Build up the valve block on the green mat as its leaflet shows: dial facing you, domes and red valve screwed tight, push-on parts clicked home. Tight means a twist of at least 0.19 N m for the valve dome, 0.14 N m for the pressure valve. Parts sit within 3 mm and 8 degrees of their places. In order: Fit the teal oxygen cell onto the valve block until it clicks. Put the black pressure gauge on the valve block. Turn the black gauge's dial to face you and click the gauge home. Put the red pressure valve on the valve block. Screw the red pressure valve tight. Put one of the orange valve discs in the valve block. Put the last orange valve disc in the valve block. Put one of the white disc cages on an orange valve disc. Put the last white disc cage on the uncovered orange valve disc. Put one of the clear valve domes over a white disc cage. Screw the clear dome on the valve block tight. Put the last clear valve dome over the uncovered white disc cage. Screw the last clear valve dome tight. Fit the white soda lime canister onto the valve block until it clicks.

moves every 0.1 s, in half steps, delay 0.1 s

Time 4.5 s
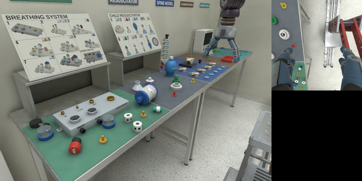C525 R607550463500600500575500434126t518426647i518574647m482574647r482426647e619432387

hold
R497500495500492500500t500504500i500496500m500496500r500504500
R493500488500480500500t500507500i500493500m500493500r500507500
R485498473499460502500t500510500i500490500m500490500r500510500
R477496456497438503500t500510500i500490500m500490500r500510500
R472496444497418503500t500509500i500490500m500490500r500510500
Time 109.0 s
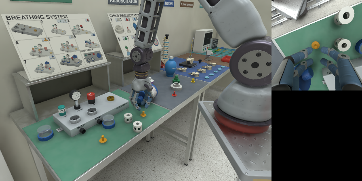C525 R507604433500600500412500452021t518481646i518519647m482518646r482482646e532452414

R504530501499500502500i500495500
R502526501t500504500i500495500m500496500r500504500
R502516501t500504500i500495500m500496500r500504500
R500508500t500504500i500495500m500496500r500504500
Rt500504500i500495500m500496500r500504500
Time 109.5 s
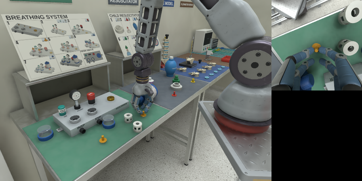C525 R508610433500600500412499452009t518487646i518512647m482513646r482487646e528456418

Rt500499500i500499499m500496500r500504500
Ri500500499m500496500r500504500
Rm500496500r500505500
Rm500495500r500505500
Rt500502499i500496499m500498499r500502499
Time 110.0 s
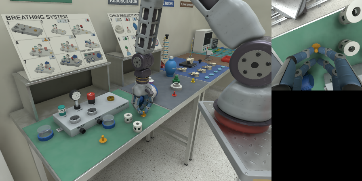C525 R508610433500600500412499452009t518487646i518511647m482508646r482492646e528456418

Rt500507498i500490497m500492496r500508496
Rt500510496i500485494m500487493r500513493
Rt500511496i500485493m500486493r500514493
hold
hold
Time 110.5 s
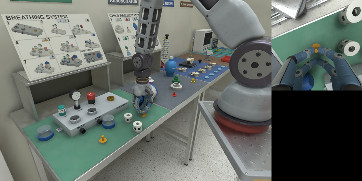C525 R508611433500600500412499452005t518488646i518509646m482506646r482494646e528456418

R496490499
R488478499
R468464495
R446456491
R422454488
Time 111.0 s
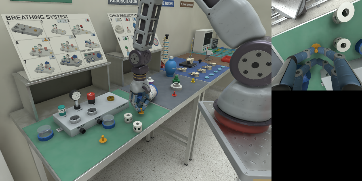C525 R504605433500600500412499452005t518488646i518509646m482505646r482494646e530454415

R404456487
R394460485
R392466484
R392472484502500501500
R390478483
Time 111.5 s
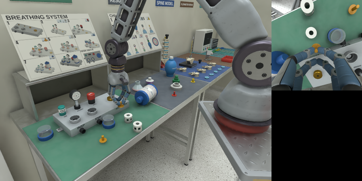C525 R478595429500600500412500452005t518489646i518509646m482505646r482494646e525452405

R390482483500500500500
R392488484
R408496486
R430504490
R458510494
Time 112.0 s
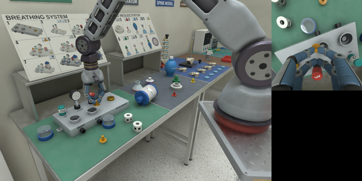C525 R452592425501600500412501452005t518489646i518509646m482505646r482494646e514460400

R478512496
R492508500
hold
hold
R502500501
hold
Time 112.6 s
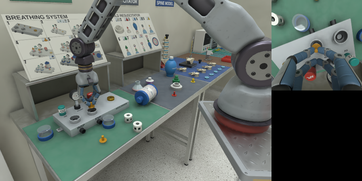C525 R447593424500600500412500452005t518489646i518509646m482505646r482494646e511464400

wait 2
R500504500
R501510498
R501516498
R502520499
R500522500
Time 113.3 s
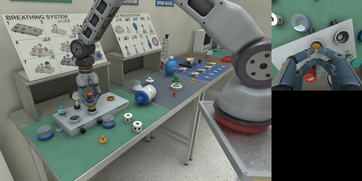C525 R447595424500600500412500452005t518489646i518509646m482505646r482494646e510465400

R500522500
R500518500
R500512500
hold
hold
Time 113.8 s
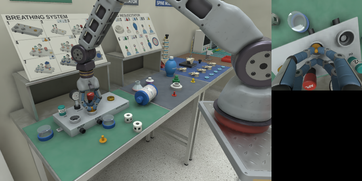C525 R447600424500600500412500452004t518489646i518509646m482505646r482494646e508468401

hold
R500500500500498500500t500507497i500490496m500490496r500510496
Rt500503499i500496499m500497499r500503499
R500500500500498500500t500499500i500501500m500501500r500499500
hold
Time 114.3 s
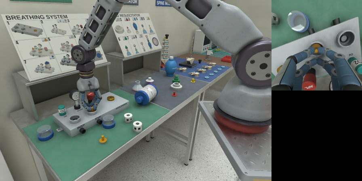C525 R447600424500600500413500451005t518488646i518510646m482506646r482494646e508468401

Rt500499500
Rt500499500i500501500m500501500r500499500
Rt500497500i500503500m500503500r500497500
Rt500496500i500504500m500504500r500496500
Rt500497500m500505500r500495500
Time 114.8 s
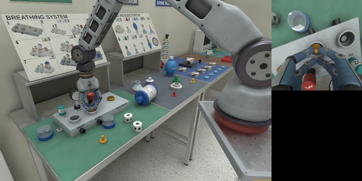C525 R447600424500600500413500451010t518486647i518512647m482508646r482492646e508468401

Rt500499500m500506500r500494500
hold
Ri500501500
R500498500
R501492496
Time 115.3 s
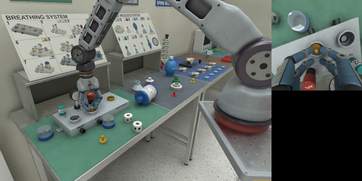C525 R447600424500600500413500451015t518484646i518515647m482515646r482485646e508468401

R505486491500498500500t500497500i500502500m500502500r500498500
R511482476500492500500t500498500i500503500m500503500r500497500
R518484457500484500500
R526494437500476500500
R533504422500470500500
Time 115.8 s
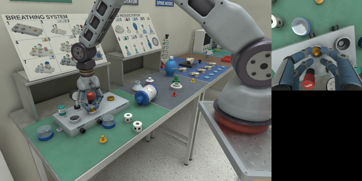C525 R450597419500600500416500446020t518481646i518518647m482517646r482482646e510464398

R537510415500468500500
R539510413500468500500
R539512415501468498500
R536514417501468498500
R530518430498472499500
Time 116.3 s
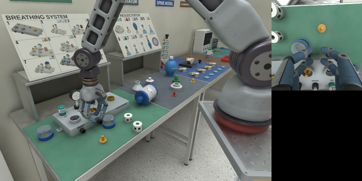C525 R459599398500600501435501424021t518481646i518519647m482518646r482482646e512458386

R524518446498478499500
R516518467498488499500
R507514483500494500500
R501508496
hold
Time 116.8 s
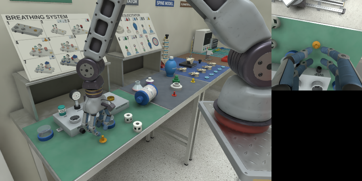C525 R464604385500600501448500414021t518481646i518519647m482518646r482482646e511458379

hold
R500500500
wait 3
R502506501
R502514501t500501500i500498500r500501500
R502524501498500499500t500505500i500495500m500496500r500504500
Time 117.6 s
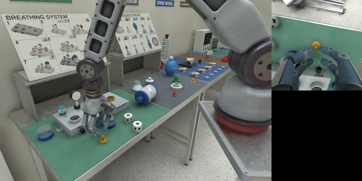C525 R465604385500600501448500414021t518481646i518519647m482518646r482482646e511458380

R499530502
R499526502t500505500i500495500r500504500
R500518500t500505500i500495500m500496500r500504500
R500508500t500505500i500495500m500496500r500504500
Rt500505500i500495500r500504500
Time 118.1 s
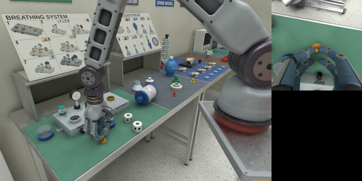C525 R465610386500600500448500414009t518488646i518513647m482514646r482486646e507463380

Rt500499500i500500499m500496501r500504501
Ri500500499m500496500r500504500
Rm500496500r500505500
Rm500495500r500505500
Rt500504498i500495498m500496498r500504498
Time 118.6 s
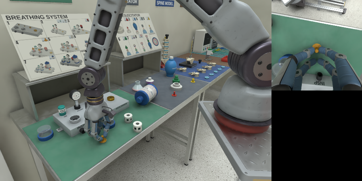C525 R465611386500600500448500414009t518488647i518512647m482508646r482492647e507463381

Rt500508497i500490496m500491496r500508496
Rt500512495i500484493m500486492r500514492
hold
Rm500487494
hold
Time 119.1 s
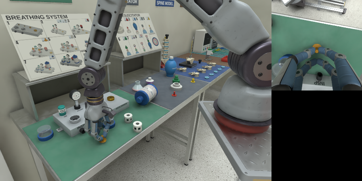C525 R465611386500600500448500414004t518490646i518511646m482506646r482495645e507463381

Rt500509496
R498490501
R495480505
R482466512
R465460521
R447458533
R434462542
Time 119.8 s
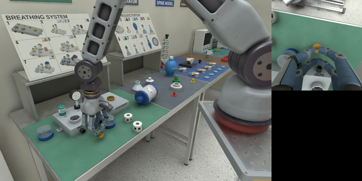C525 R461604388500600500448500414004t518490646i518511646m482506646r482495645e509460381

R426464548
R422464547
R424466547
R429470544
R442482537
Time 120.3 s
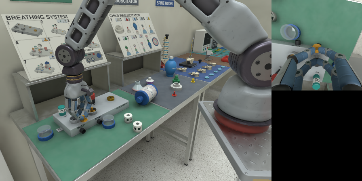C525 R442595400500600500448500414004t518490646i518511646m482506646r482495645e507464387

R454492529502500501500
R473504515
R488508507
R498508501
hold
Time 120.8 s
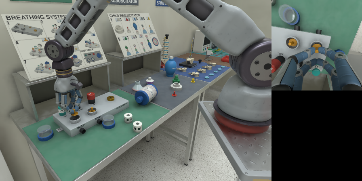C525 R432593406500600500448500414004t518490646i518511646m482506646r482495645e503470390

hold
hold
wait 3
R498502501
R498506501
R499512502
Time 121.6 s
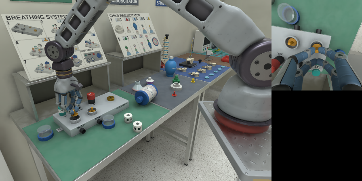C525 R432594406500600500448500414004t518490646i518511646m482506646r482495645e503470390

R499516502
R499518502
R498520499
R500518500
R500516500
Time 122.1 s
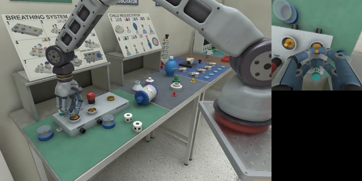C525 R431598406500600500448500414004t518490646i518511646m482506646r482495645e501473390

R500512500
R500508500
R500504500
hold
hold
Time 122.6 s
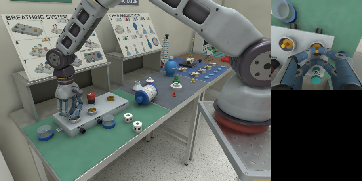C525 R431600406500600500448500414004t518490646i518511646m482506646r482495645e500474391

hold
R500500500498498499500t500507498i500489496m500490496r500509496
R500500500498496499500t500502499i500496499m500497499r500503499
R500500500t500500499i500501500m500501500r500499500
Rt500499500
hold
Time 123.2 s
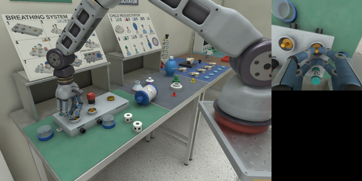C525 R431600406500600499450500413006t518489646i518512646m482507646r482494646e500474391

Rt500499500i500501500m500501500r500499500
Rt500497500i500503500m500503500r500497500
Rt500496500i500505500m500504500r500496500
Ri500503500m500505500r500495500
Rm500506500r500494500
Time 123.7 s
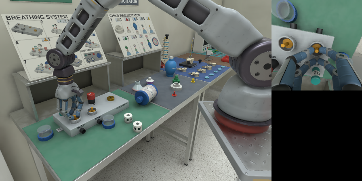C525 R431600406500600499450500413014t518485646i518516646m482510646r482490646e500474391

hold
hold
R502488501502502501500
R506474502t500498500i500501500m500502500r500497500
R524464503t500494500i500505500m500506500r500494500
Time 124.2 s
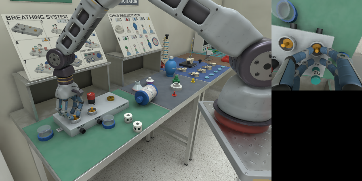C525 R432599407500600500449500414016t518484646i518516646m482516646r482485646e501473390

R545464509500498500500t500491500i500508500m500509500r500491500
R573470513500494500500t500489500i500511500m500511500r500489500
R593484516500492500500
R607494520500492500500t500496500
R612500522500492500500
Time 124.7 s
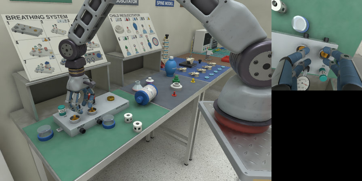C525 R446592409500600500452500412038t518473646i518526646m482526646r482474646e510461391

R615506520501490498500
R613512520501490498500
R610522521501490498500
R607528520500492500500
R591532516500494500500
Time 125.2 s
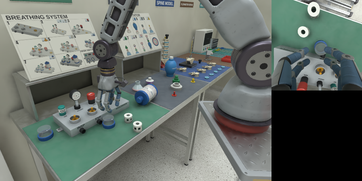C525 R475594414500600500460500408041t518471647i518528646m482528646r482472646e522451396

R571530512501494498500
R545526509
R524520505
R508512500
R502504501
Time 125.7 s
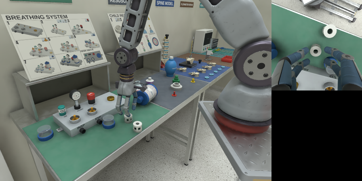C525 R492601417500600500464500407041t518471647i518528646m482528646r482472646e525451401

hold
hold
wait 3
R500506500
R499514502t500502500i500499500m500499500
R499524502499498502500t500505500i500495500m500496500r500504500
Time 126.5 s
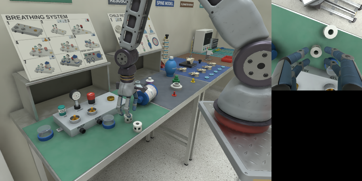C525 R492603417500600501464501407041t518472647i518528646m482528646r482472646e523452402

R499530502
R499526502t500505500i500495500m500496500
R499518502t500505500i500495500m500496501r500504501
R500508500t500505500i500495500m500496501r500504501
Rt500505500i500495500m500496500r500504500
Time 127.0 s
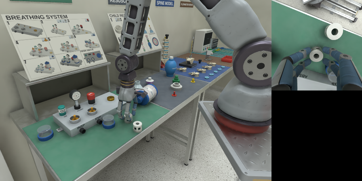C525 R492608418499600500464500407028t518478646i518523646m482524646r482476646e520456404

Rt500505500i500495500m500495500r500505500
Rt500505500i500495500m500494500r500505500
Rt500500501i500495500r500505500
Rt500501499i500498499m500498499r500502499
Rt500505497i500494497m500493497r500506497
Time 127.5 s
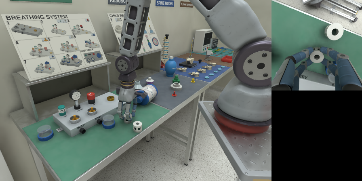C525 R492609418499600500464500407017t518483647i518517647m482519647r482481647e520456404

Rt500510496i500490495m500489495r500511495
Rt500510496i500487495m500486495r500514495
Rt500509497r500512496
Ri500489496
hold
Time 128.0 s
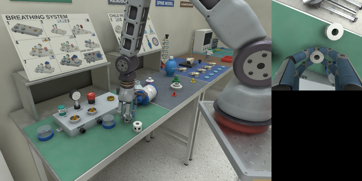C525 R492609418499600500464500407013t519485646i518515645m482517646r482483646e520456404

R500498500r500512496
R498488501
R492476500
R477458502
R460444503
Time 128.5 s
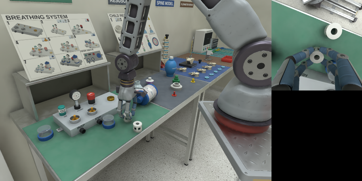C525 R491605418499600500464500407013t519485646i518515645m482517646r482483646e522453402

R440436506
R424436505498500499500
R413446506
R409458505
R405478506
